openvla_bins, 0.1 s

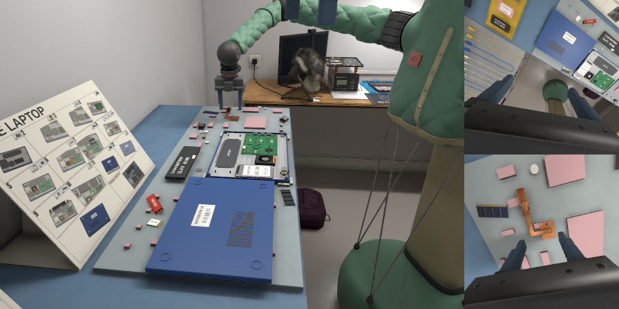R -6 -192 1304, 3 87 50, 99 4 -13, 65. L 100 -190 435, 2 90 44, -18 -43 89, 110. Base. Camera 467, -1 -90 -44

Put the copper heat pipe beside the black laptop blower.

128 131 129 128 128 128 150 128 128 128 128 128 128 255 128 128 128
